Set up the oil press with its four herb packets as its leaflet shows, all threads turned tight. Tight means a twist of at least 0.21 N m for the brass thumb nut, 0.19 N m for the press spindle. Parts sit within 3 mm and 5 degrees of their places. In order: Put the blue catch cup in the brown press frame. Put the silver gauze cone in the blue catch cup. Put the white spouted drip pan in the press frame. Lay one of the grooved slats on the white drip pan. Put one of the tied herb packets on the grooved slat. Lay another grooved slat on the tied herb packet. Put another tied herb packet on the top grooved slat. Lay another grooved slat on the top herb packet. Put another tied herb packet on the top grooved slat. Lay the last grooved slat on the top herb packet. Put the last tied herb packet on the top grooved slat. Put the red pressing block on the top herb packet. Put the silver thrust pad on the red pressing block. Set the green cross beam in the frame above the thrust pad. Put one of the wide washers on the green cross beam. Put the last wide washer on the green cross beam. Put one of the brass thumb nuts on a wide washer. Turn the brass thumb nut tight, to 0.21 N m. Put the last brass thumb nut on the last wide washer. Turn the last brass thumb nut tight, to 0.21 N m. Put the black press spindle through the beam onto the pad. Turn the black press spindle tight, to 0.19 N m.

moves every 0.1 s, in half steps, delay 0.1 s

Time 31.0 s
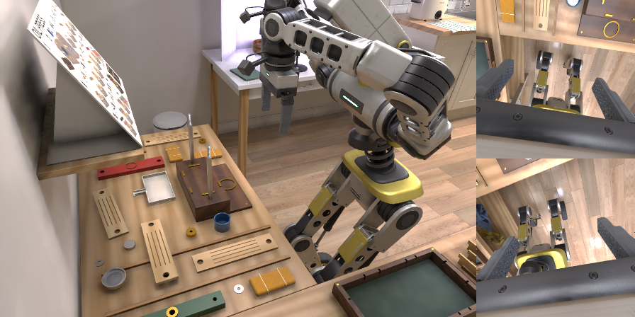C533 R528584508500600500473500596110e545548575 L525592435500600500472500596110e577550388

hold
B505500496
B519500486
B535499474
B545499467
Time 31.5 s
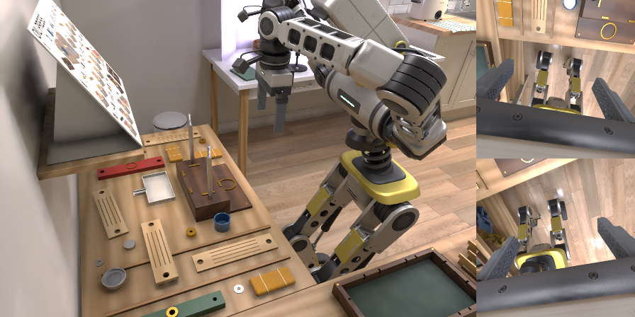C533 R522584509500600500476500597110e541548576 L516592437500600500476500597110e566550387

B546499466
B537499472
B522499484
B506500491
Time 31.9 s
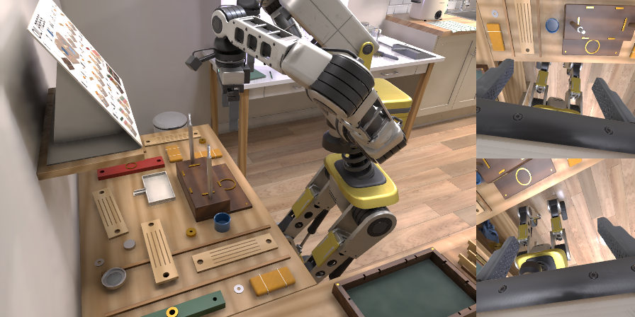C533 R508584512500600500484500599110e533548578 L495593441501600500484500599110e542550387

B498500485
B497500469
B499500453
R498502504 L496502504 B501500441
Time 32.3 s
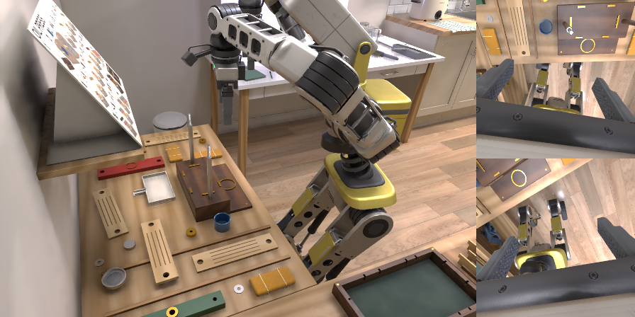C533 R512584519500600500493500600110e542548582 L493592449500600500493500600110e535550392

B501500434
B500500432
B500500434
B500500442
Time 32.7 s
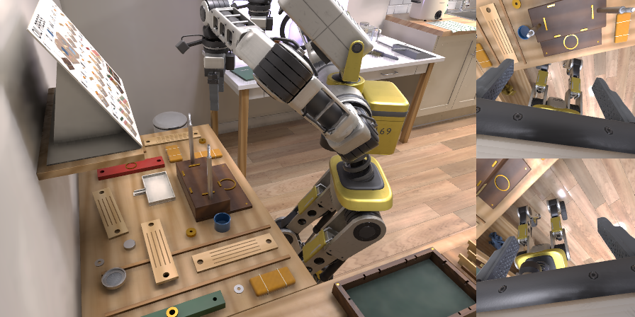C533 R521584534500600500513500599110e563548590 L489592469500600500513500599110e518550404

B500500454
B500500469
B501500485
R498500498 L500500496
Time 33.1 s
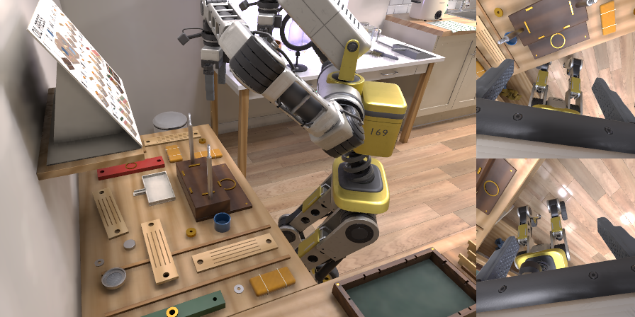C533 R526584541500600500523500597110e573548592 L488592479500600500523500597110e511550411

hold
hold
hold
R500500500
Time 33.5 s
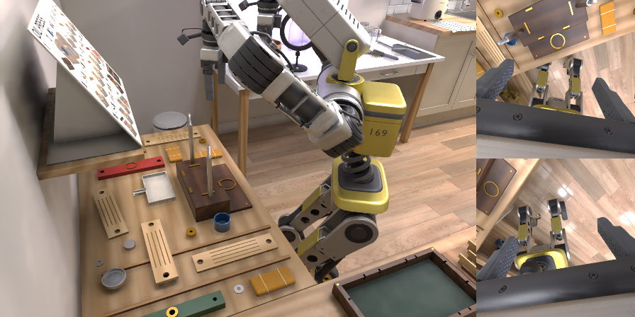C533 R526584540500600500523500597110e573548592 L488592479500600500523500597110e510550411

hold
hold
R498506518500510500500
R497512536500520500500
R495514542500522500500
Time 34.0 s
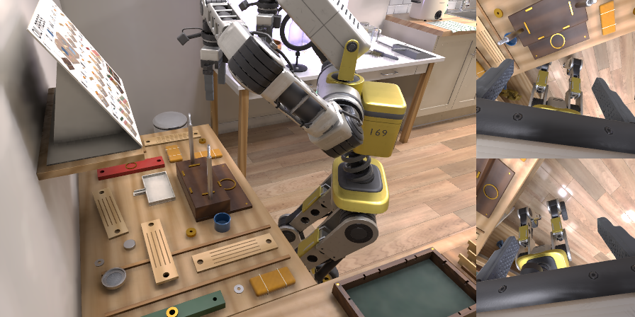C533 R526585544500600500530500596110e574550594 L488592479500600500523500597110e510550411

R495514538500522500500 L500502498500498500460
R495516542500526500500 L498510484500488500460
R495518552500530500500e523520519 L493520472500476500475
R494522562500534500500 L491526466500468500500
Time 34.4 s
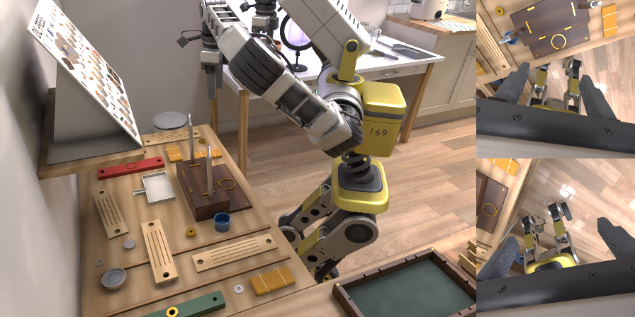C533 R524589554500600500547500588110e578554598 L487595476500600500514500599068e511551409

R492524566500536500500 L491530462500468500500
R493520554502530500500 L491528464500470500500
R495514540502522500500 L493528464500468500500
R495516548500526500500 L495540450500456500500e515512458
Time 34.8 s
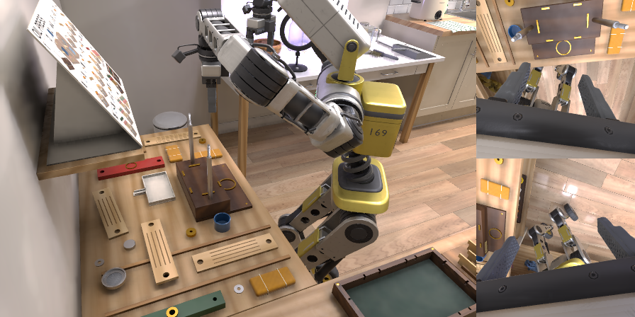C533 R523593565500600500564500576110e581559602 L485600469500600500493500600068e512553403

R494522564500534500500e511536522 L494554434500444500500e521518443
R492522564500534500500 L496556434500444500500e520524441
R493520556502530500500 L500552440500450500500e519526449
R495516546502526500500 L503538456500462500500
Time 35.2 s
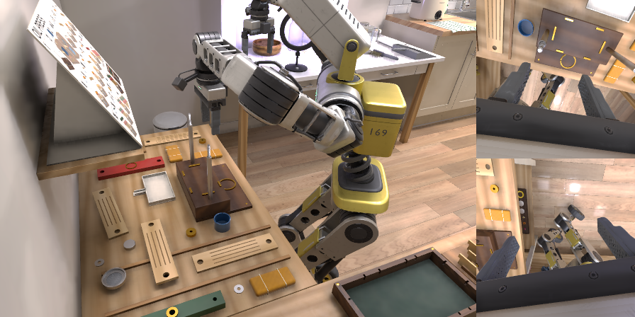C533 R521598579500600500582500557110e584566606 L485612454500600500452500588068e516559389

R497514540500522500500 L503528468500472500500
R495512538500522500500 L505534464498468500500
R497512536500520500500 L507548454498456500500
R499508522502512500500 L513558448500444500500e515552452
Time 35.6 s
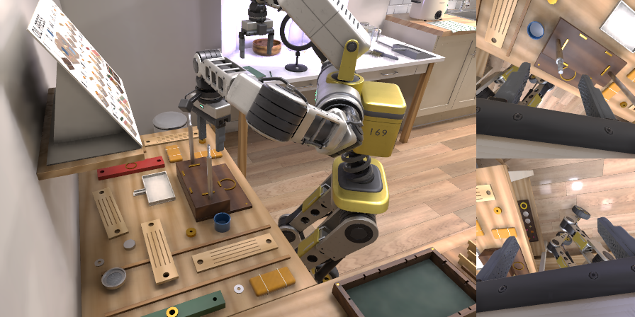C533 R521601587500600499590500543110e585570608 L486620446500600500430500571068e520563382

L519562449500440500500e515568448
L519552463500450500500e513552462
L515536480500462500500
R500500500 L514532488500470500500
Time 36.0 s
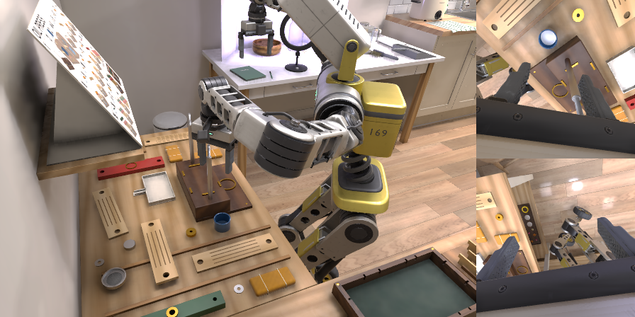C533 R521601588500600500591500541110e585570608 L489631438500600500410500544068e522573375

L516542488500472500500e506536484
L516566486500472500500
L514588488500472500500e502548484
L512596492500480500500e496544492
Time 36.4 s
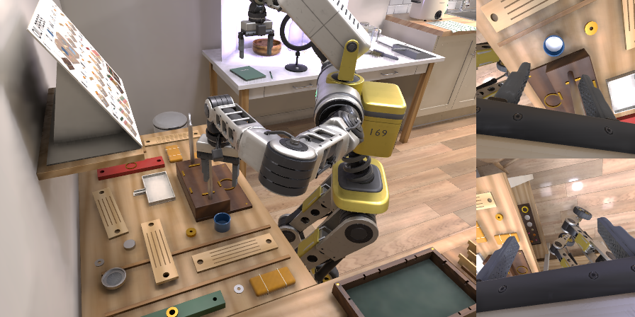C533 R521601588500600500591500541110e585570608 L493645435500600500402500521068e523583370

L508594496500488500500e492540496
L504574498500494500500e492532498
L500550498
L498524500
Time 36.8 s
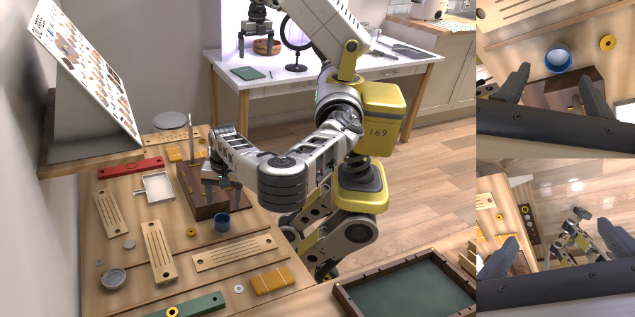C533 R521601588500600500591500541110e585570608 L494661434500600500401500515068e522590370

hold
hold
hold
L500512500
L498528500
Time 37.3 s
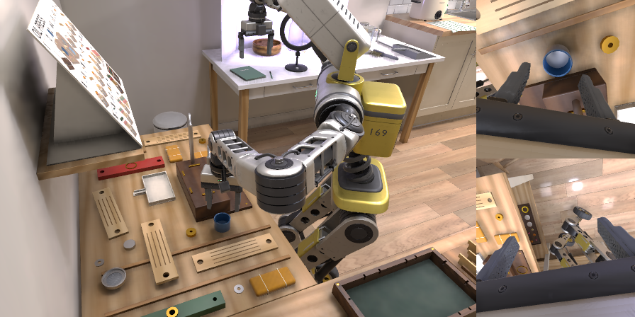C533 R521601588500600500591500541110e585570608 L494663435500600500401500515068e521590370

L496540500
L496544500
L498542500e492520502
L500538500e494524502
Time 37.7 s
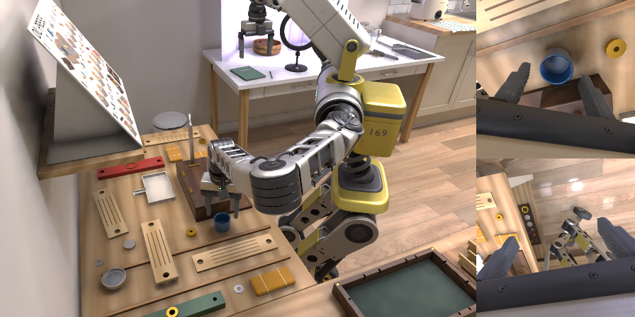C533 R521601588500600500591500541110e585570608 L493670435500600500401500515068e519592372

L500530500e496514500
L498518500
L500508500
hold
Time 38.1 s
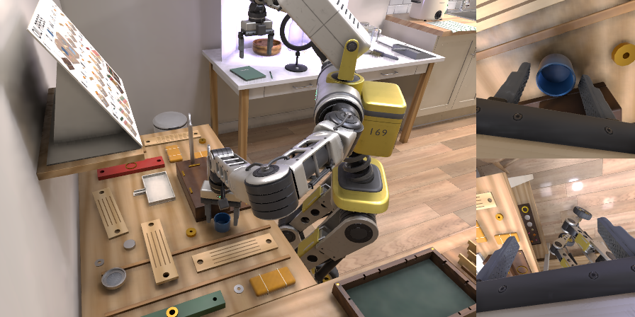C533 R521601588500600500591500541110e585570608 L493677435500600500401500515068e518595372

hold
L500500500500500500475
hold
hold
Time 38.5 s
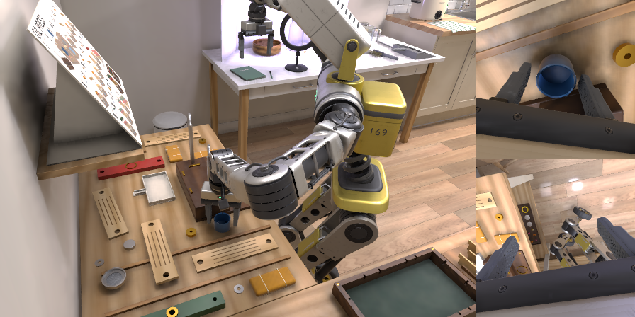C533 R521601588500600500591500541110e585570608 L493677435500600500401500515051e518595372

hold
hold
L500500500500500500492
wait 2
L506484500500496500500
L514468502500494500500
L520464501500492500500
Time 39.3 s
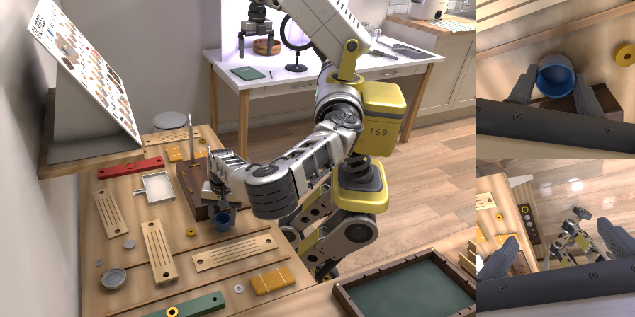C533 R520601588500600500591500541110e585570608 L494674435500600500401500513049e519595371

L522468503500488500500
L522462507500480500500
L524452513500470498500
L521436523500458500500
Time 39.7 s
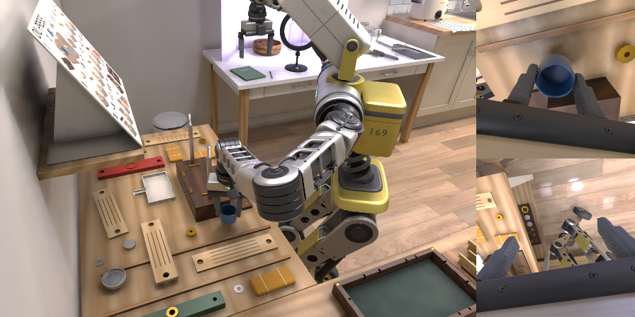C533 R521601588500600500591500541110e585570608 L499666436500600500400500501049e521593370

L517428528500452500500
L511440524500460500500e490468510
L506458518500470498500e490474510
L505462520500470498500
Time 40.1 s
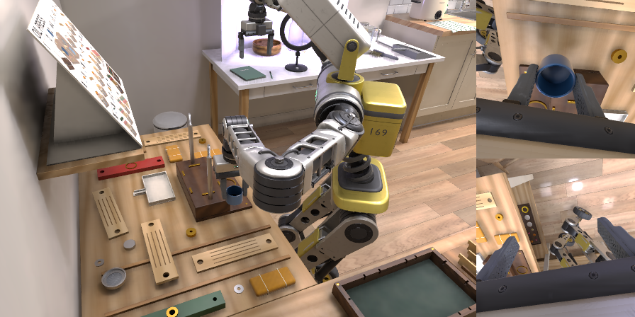C533 R521601588500600500591500541110e585570608 L502654441500600500404500473049e520589371

L505458530500462500500
L507458548500448500500
L510464566500438500500
L510482576500436500500e448456569
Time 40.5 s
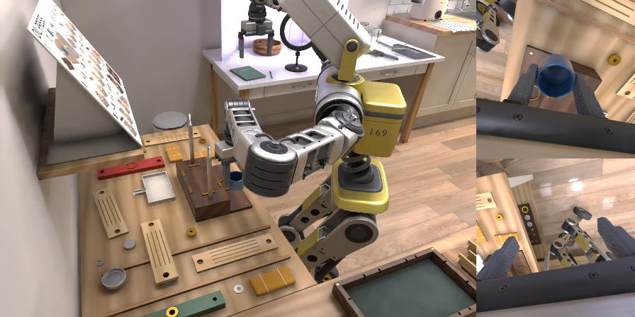C533 R521601588500600500591500541110e585570608 L503644449500600500419500441049e512581380

L510500578502442500500
L508508562502458500500
L505512544502472500500
L503518542500472500500
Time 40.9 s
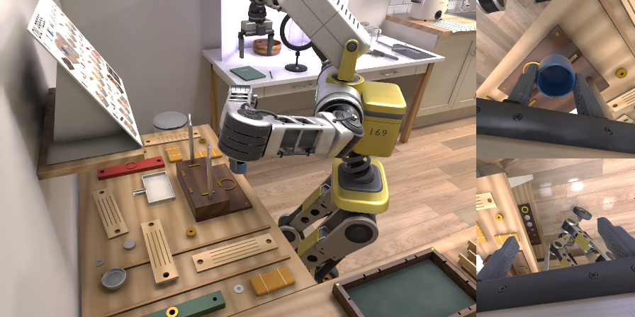C533 R521601588500600500591500541110e585570608 L505644463500600500444500417049e505576392

L503524552500464500500
L498534562500450500500
L492542564500438500500
L483542548500440500500e478506559
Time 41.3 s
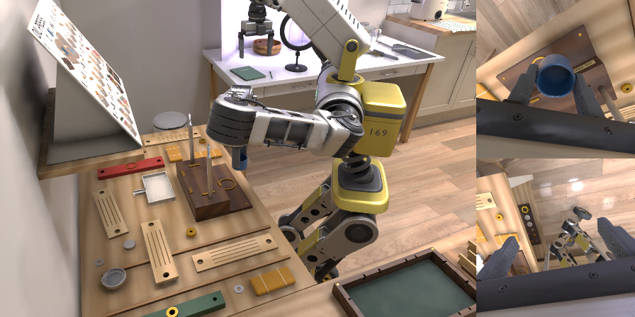C533 R521601588500600500591500541110e585570608 L505650475500600500474500403049e496576409

L479536529502448502500
L480524513502462502500
L484518502500472500500
L478524499500468500500
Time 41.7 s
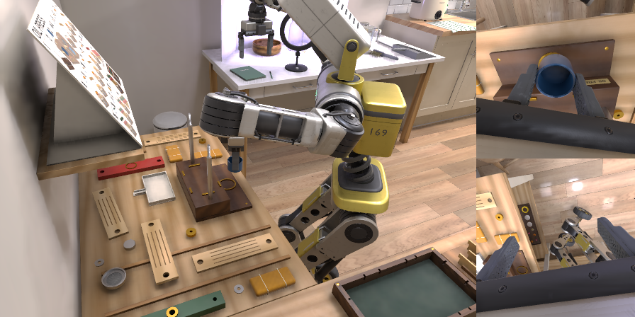C533 R521601588500600500591500541110e585570608 L501657481500600500509500400049e494578413

L474534499500460500500
L476538501500464500500
L484534500500476500500
L492520500500488500500
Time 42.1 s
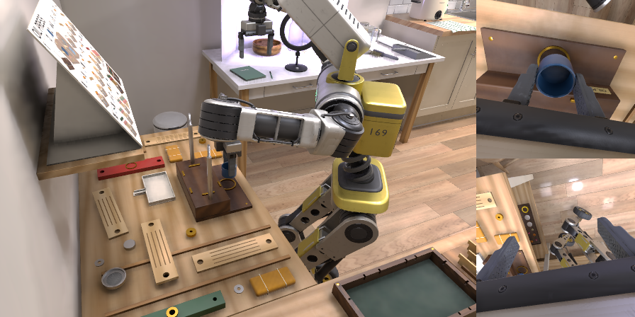C533 R521601588500600500591500541110e585570608 L496664481500600500534500406049e493583414

hold
hold
hold
L500510500
L500520500
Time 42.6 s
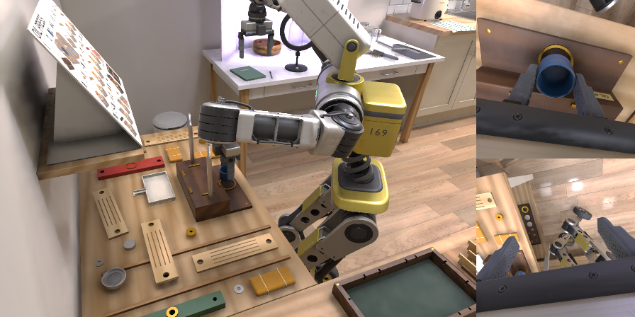C533 R521601588500600500591500541110e585570608 L495666481500600500537500407049e493583415

L500524498
L500520500
hold
L500504500
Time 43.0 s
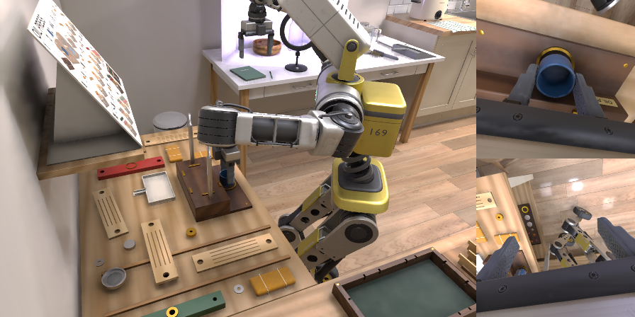C533 R521601588500600500591500541110e585570608 L495671481500600500537500407049e492586416

hold
hold
L500504500
L500508500
L500512500
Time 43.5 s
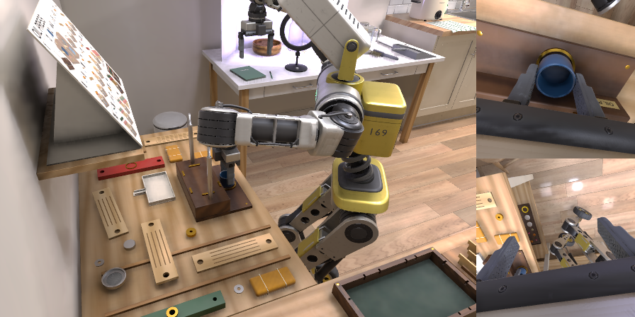C533 R521601588500600500591500541110e585570608 L495672481500600500537500407049e492586416

L500512500
hold
hold
hold
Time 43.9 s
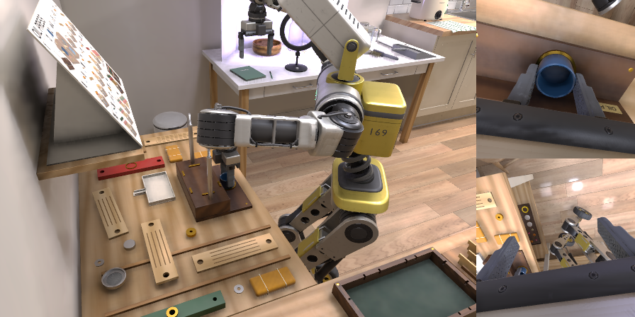C533 R521601588500600500591500541110e585570608 L495674481500600500537500407049e492587416

L500500500500500500512
hold
hold
hold
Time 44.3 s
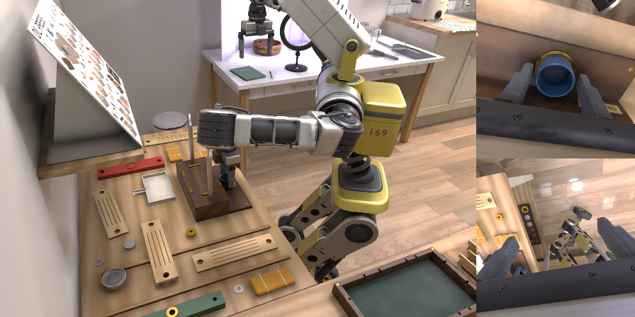C533 R521601588500600500591500541110e585570608 L495674481500600500537500407061e492587416

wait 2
L500482500
L500464500e506474494
L500460500
L500464498
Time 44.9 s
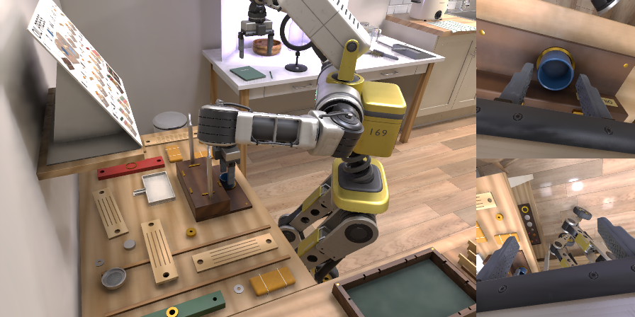C533 R521601588500600500591500541110e585570608 L495669481500600500537500407061e492585415

L500450490
L501432480500504502500
L503424458502508504500
L504424436502510504515
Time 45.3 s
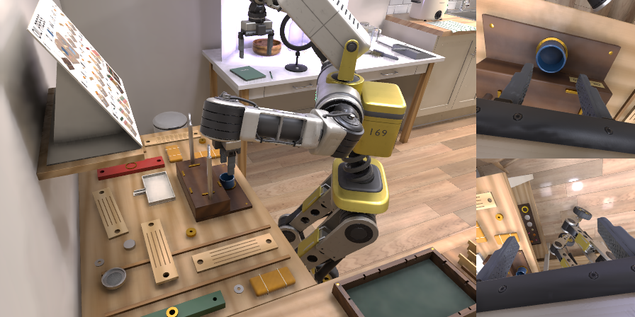C533 R521601588500600500591500541110e585570608 L496655476499600501534501406061e497577407

L504436420500512504500
L504450418500514504500
L502468432500512502500e546500429
L501482450500510502500e537502449
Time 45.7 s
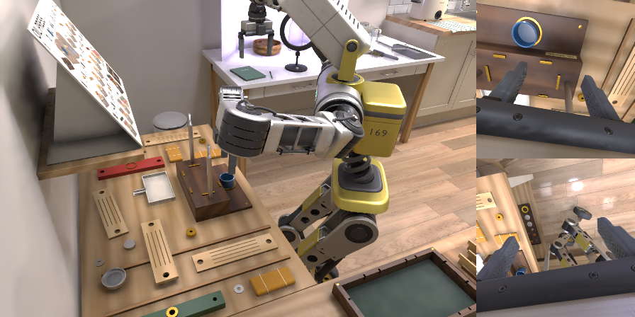C533 R521601588500600500591500541110e585570608 L496643460496600502525503403076e507575388

L501488456500508502500
L501488448500508502500
L496486426500512504500
L490486406500516506500
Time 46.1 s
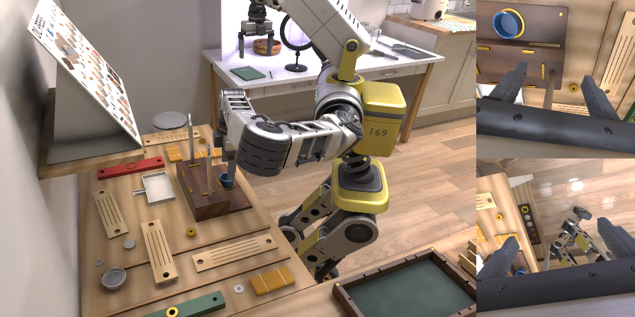C533 R521601588500600500591500541110e585570608 L496640448494600503518504402076e517579376

L479494399500520506500
L469504401500520506500
L464516413500518506500
L462524431498516506500
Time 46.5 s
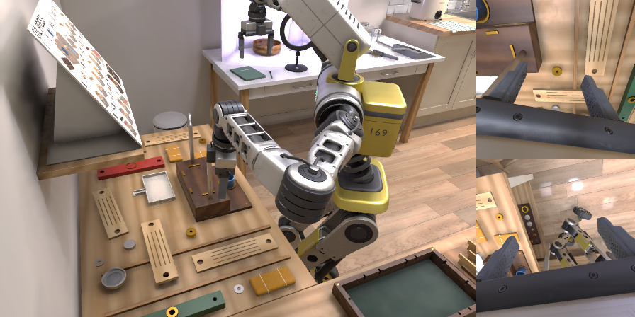C533 R521601588500600500591500541110e585570608 L491641427490599506503506400076e534592363

L467522455498510504500
L471518471498506504500
L463522467500508504500
L449530455500512504500
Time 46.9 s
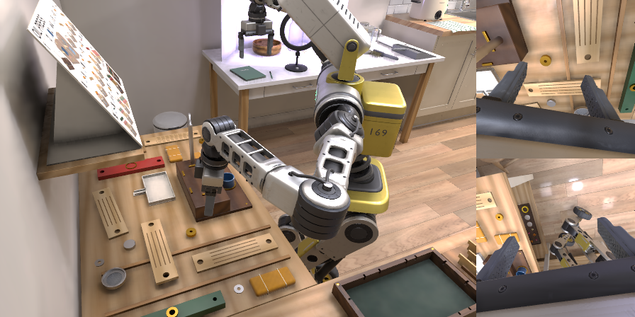C533 R521601588500600500591500541110e585570608 L483645418487599506496505400076e538595361

L432534444500516506500
L420534440498518508500
L412532440498518508500
L413528446498518508500
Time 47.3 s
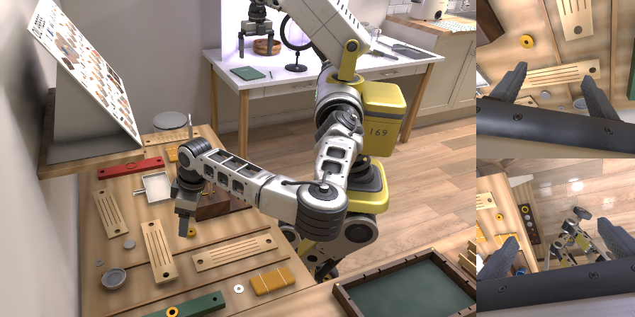C533 R521601588500600500591500541110e585570608 L467653406484598507483504402076e536596362

L421522454500516508500e464482519
L433516464500512506500
L449508475498508506500
L461508481498506504500
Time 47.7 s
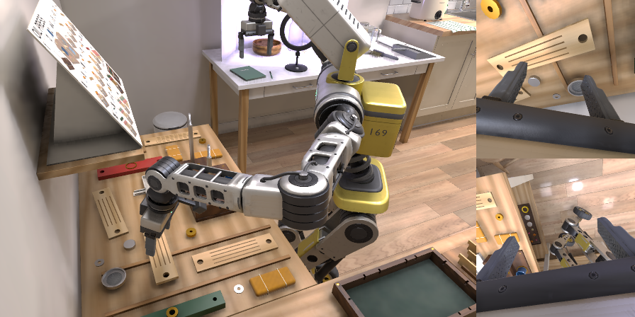C533 R521601588500600500591500541110e585570608 L453657397481598508474503404076e529593365

L449510475500508504500
L431516466500512506500
L419524460498514506500
L419528458498514506500
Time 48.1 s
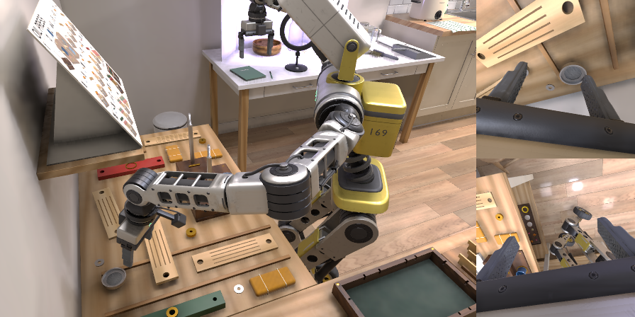C533 R521601588500600500591500541110e585570608 L439660390478597510466502406076e520592371

L437528468498512506500
L461524481
L484514492500502502500
L496506498
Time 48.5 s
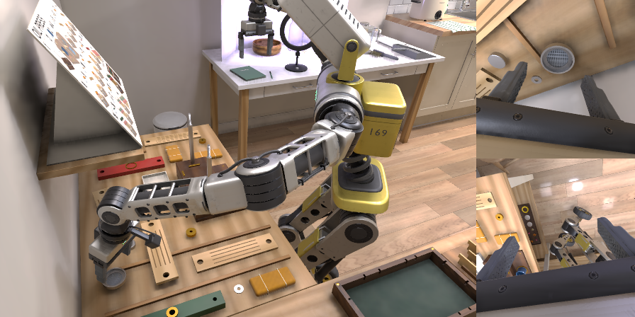C533 R521601588500600500591500541110e585570608 L430665386477597510461500408076e513594376

L498500500
hold
hold
L498516502
L494532502
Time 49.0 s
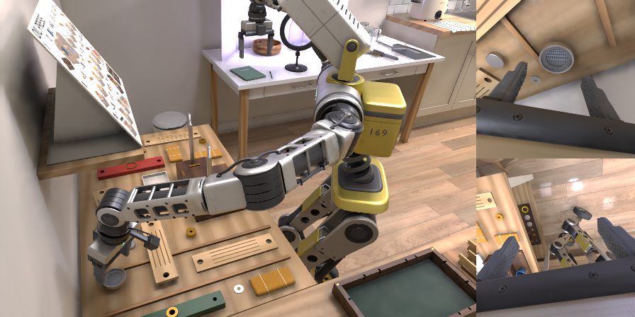C533 R521601588500600500591500541110e585570608 L430665385476597511461501408076e513594377

L490544504498500500500
L488546504
L490536504
L494522502
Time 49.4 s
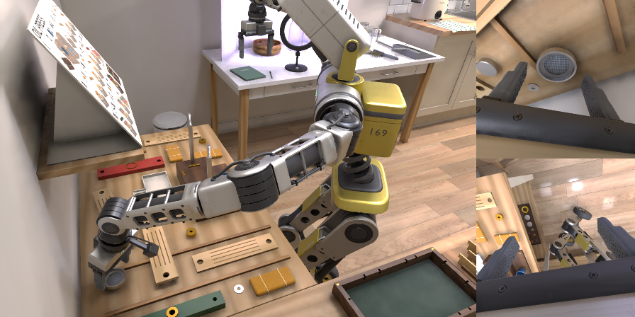C533 R521601588500600500591500541110e585570608 L428674386476597510460500408076e509598380

L498510502
L500504500
hold
hold
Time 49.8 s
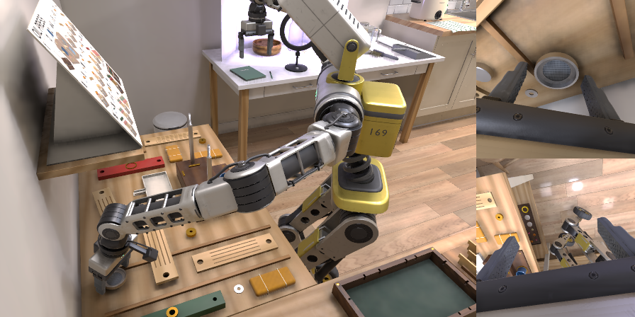C533 R521601588500600500591500541110e585570608 L427677387476597510461500408076e508600381

L500500500500500500476
hold
hold
hold
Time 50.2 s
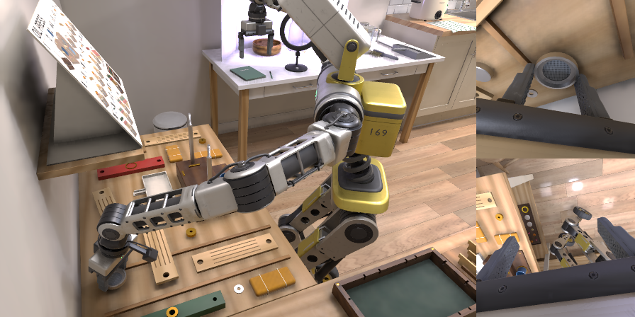C533 R521601588500600500591500541110e585570608 L427677387476597510461500408057e508600381

hold
L500500500500500500493
L500500500500500500504
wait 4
L506482504
L516464510
L537450519500498500500
L559448532500494500500
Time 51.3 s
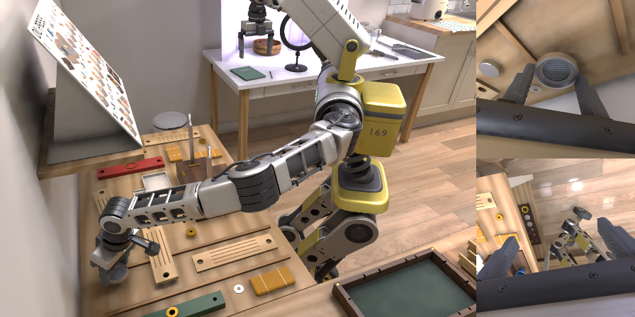C533 R521601588500600500591500541110e585570608 L431670389476597510461499408057e513596377

L575450542502492500500
L581456546502492498500
L579464546500494498500
L573470542500494498500
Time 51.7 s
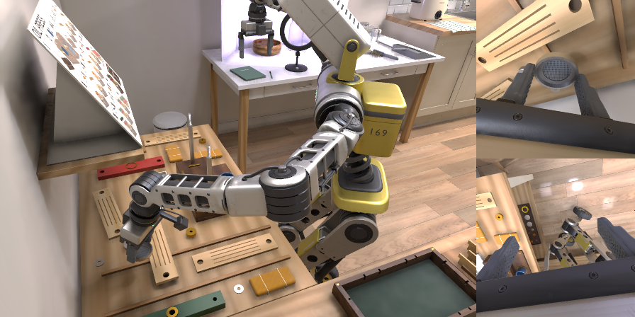C533 R521601588500600500591500541110e585570608 L445661397475596509466500406057e523593369

L555480531
L539488523500496498500
L537488523500496498500
L547484527500496500500
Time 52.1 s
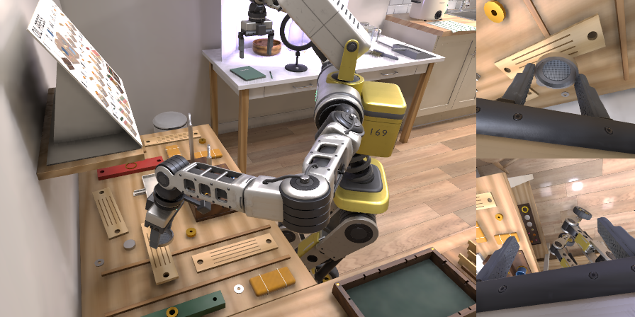C533 R520601588500600500591500541110e585570608 L457657404475597508470500405057e533595363

L563478538500494500500
L573474550500490498500
L578472558500488498500
L578470562500488498500
